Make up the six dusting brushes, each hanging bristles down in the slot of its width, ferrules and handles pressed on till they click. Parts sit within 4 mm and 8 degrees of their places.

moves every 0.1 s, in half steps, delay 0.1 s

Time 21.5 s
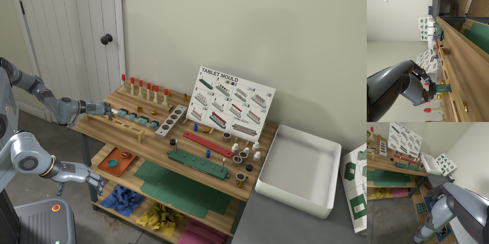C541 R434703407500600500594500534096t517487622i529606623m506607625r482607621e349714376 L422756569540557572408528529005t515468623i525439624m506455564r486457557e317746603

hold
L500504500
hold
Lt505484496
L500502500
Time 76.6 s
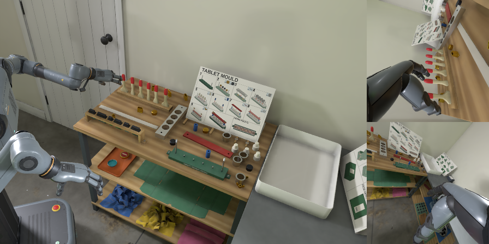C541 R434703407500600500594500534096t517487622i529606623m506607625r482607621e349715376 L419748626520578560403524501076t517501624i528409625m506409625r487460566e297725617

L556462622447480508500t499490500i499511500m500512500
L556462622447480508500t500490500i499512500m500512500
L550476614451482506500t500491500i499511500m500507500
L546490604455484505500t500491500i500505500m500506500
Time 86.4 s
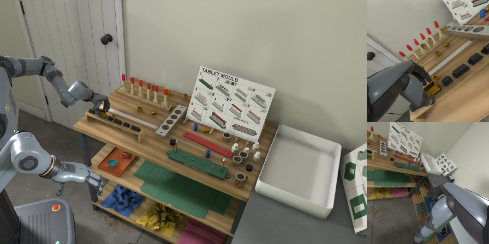C541 R434703408500600500594500534096t517487622i529606623m506607625r482607621e349714376 L412763575504600500451502413034t517479623i526428625m506428624r487460566e331725615

L500490500
L501470501
L504456504499506501500
L515466516500524503500
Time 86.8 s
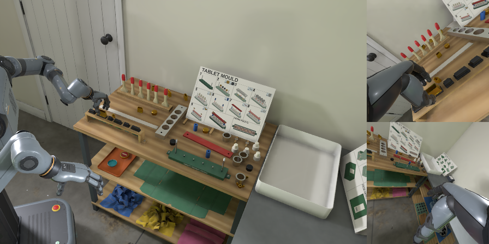C541 R434703408500600500594500534096t517487622i529606623m506607625r482607621e349714376 L412758576504600500451502413034t517479623i526428625m506428624r487460566e332724615

L525490531500544503500
L531518540500554503500e454458526
L534538542500558503500
L534554540501556501500
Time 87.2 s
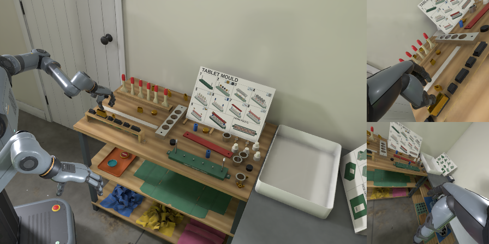C541 R434703408500600500594500534096t517487622i529606623m506607625r482607621e349714376 L418758582501600500426501433034t516479623i526428625m506428624r487460566e326717619

L528572534500548503500
L515596530502530504500t501492500
L506508508499496501500t500488500i500497500m500497500
Lt499483500
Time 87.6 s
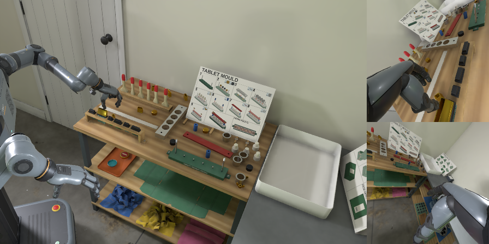C541 R432703405501600501594499533096t517487622i529606623m506607625r482607621e348714376 L423758584498600498410497457047t518491623i526428625m506428624r487460566e323712621

L497504503503488494500t499481500
Lt498475499
Lt498479498
Lt500499500
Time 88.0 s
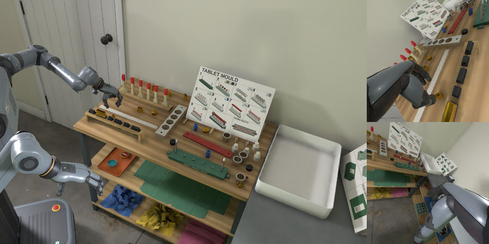C541 R434703408500600500594500534096t517487622i529606623m506607625r482607621e349715376 L423758585498600497412497452037t517478624i526425625m506425624r487460566e324713621

Lt500507501
L499502501500500494500t500504501i500504500m500504500
L498510509490502491500t500498500i500502500m500502500
L496518516481504485500t500499500i500501500m500501500
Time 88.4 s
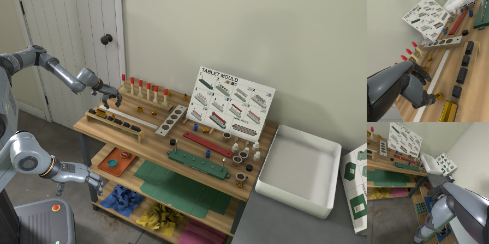C541 R434703407500600500594500534096t517487622i529606623m506607625r482607621e349714376 L423759585501600498412500452035t517477624i526426625m506426624r487460566e322713621

L494524519478504480500t500499500i500501500m500501500
L492532517478502480500t501491498i500505499m500505499r500500499
L496542510485502486500t500501500i500502500m500503500r500500501
L499548504i500501500
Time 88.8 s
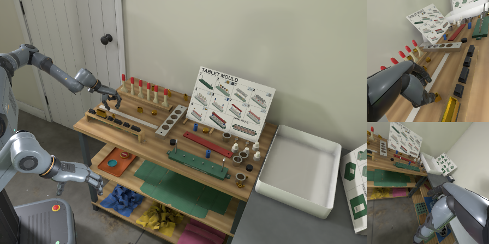C541 R434703408500600500594500534096t517487622i529606623m506607625r482607621e349714376 L423764588513598483411504454028t517474623i526429624m506429624r487460566e311713622

L500548500
L500538500
L500520500
hold
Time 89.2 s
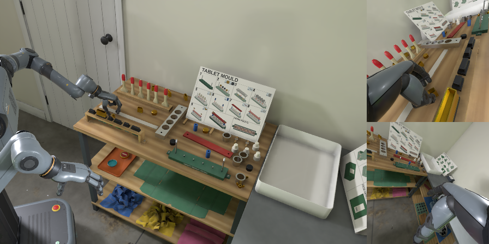C541 R434703408500600500594500534096t517487622i529606623m506607625r482607621e349714376 L423774588515597481411505455029t517476623i526430624m506430624r487460567e310718621

L500500500
hold
L500504500499500501500t500496500i500503500m500504500
L500514497496500504500t500495500i500504500m500505500
L500522497495500506500i500504500m500505500e511500500
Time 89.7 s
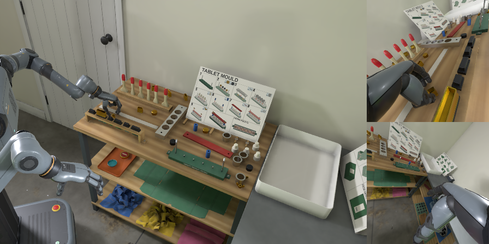C541 R434703408500600500594500534096t517487622i529606623m506607625r482607621e349714376 L423775588515597480411504455026t517474623i525432624m506432624r487460567e310718621

L501524499497500506500t500496500i500504500m500505500
L500518500t500496500i500504500m500505500
L499510499i500504500m500505500
Lt500496500i500504500m500505500
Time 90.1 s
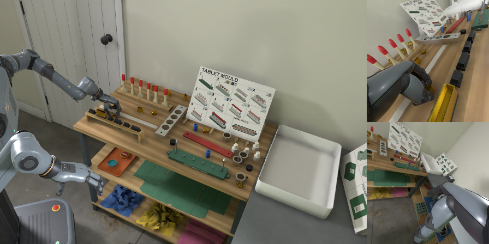C541 R434703408500600500594500534096t517487622i529606623m506607625r482607621e349714376 L423779588511597478411500455016t517470623i525436624m506438625r487460567e311719620

Lt500496500i500505500m500505500
Lt500501500i500505500m500499500
Lt501490497i500504499m500504498r500500499
L500494500t503476491i499510496m500511494r500500497
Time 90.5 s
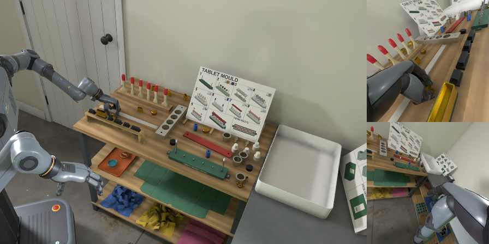C541 R434703408500600500594500534096t517487622i529606623m506607625r482607621e349714376 L423779588512597478411500455012t517469624i525440625m506441625r487460567e311719620

L500470500t505464483i499515493m500517491
L501440496500494500500t505465482i499517492m500518490r500500497
L500412479501480499500t505465483i499518492r500500497
L500402459501464499500t505466483m500519490r500500497
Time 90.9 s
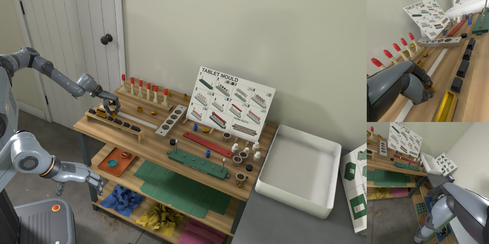C541 R434703408500600500594500534096t517487622i529606623m506607625r482607621e349714376 L423770587512597479413500452007t517465623i525440624m506442624r487460564e311717621

L502410442503452497500r500500497e558518490
L501432436503444497500r500500497e587534476
L503450435504440498500e599548466
L502472442504448498500r500499497e596546458
